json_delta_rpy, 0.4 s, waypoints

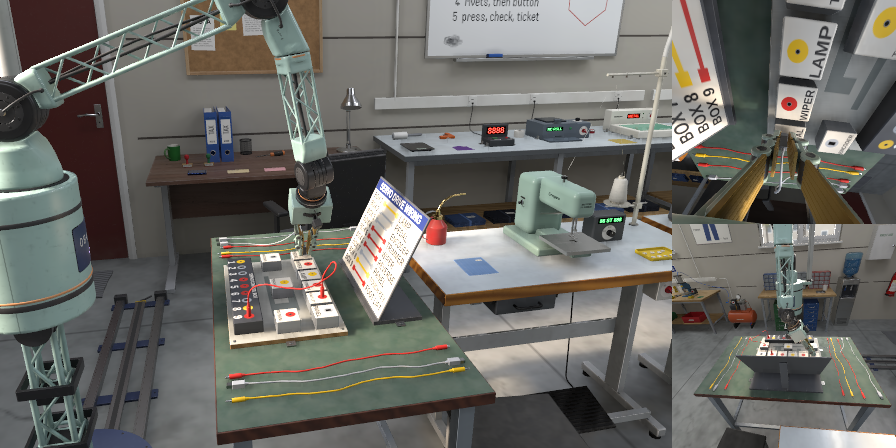R 749 194 881, -1 51 -86, -100 1 1, 14. Base. Camera 489 -1459 1556, 20 92 -34, 98 -21 0

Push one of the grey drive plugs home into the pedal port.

{"arm": {"position": {"x": -0.4, "y": -1.1, "z": 2.0}, "rotation": {"roll": 0.0, "pitch": 0.0, "yaw": 0.5}, "grip": 0.16}, "base": {"forward": -0.1, "left": 0.0, "turn_left": 0.0}}
